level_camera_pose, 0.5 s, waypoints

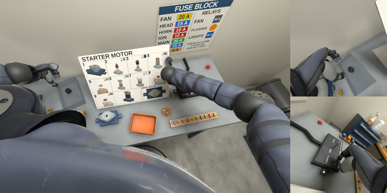R 223 651 375, 9 100 3, 99 -9 8, 0, tips 15 40 124, 16 54 125, 7 45 62, -10 43 56, -22 42 51. L -439 548 369, 0 100 0, 32 0 -95, 44, tips 15 -17 124, 23 -77 125, 6 -76 125, -10 -40 66, -21 -39 60. Base. Head 23 63. Camera 708, 0 89 45, 100 0 0
R556663344509600503599491508000t500500500i500500500m500500500r500500500l500500500 L390637342500600500532500405044t500500500i500500500m500500500r500500500l500500500 B500500500 E500500

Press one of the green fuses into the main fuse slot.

Rt504524489i505477489l501500500 Lm500501500l501500500
